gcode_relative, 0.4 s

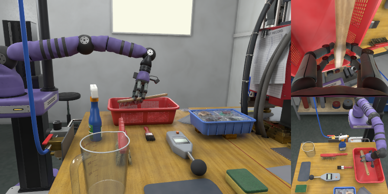R 76 622 121, 32 -27 -91, 95 11 31, 19, tips 18 -18 145, 18 17 145, -18 19 145, -18 -21 146. Camera 1083 500 359, -96 16 -22, 15 99 2

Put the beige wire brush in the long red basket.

G91 G1 X0.4 Y-0.2 Z-58.7 A0.0 B0.0 C0.0 S3.9
M100 (ring) 0.0 0.1 -1.0
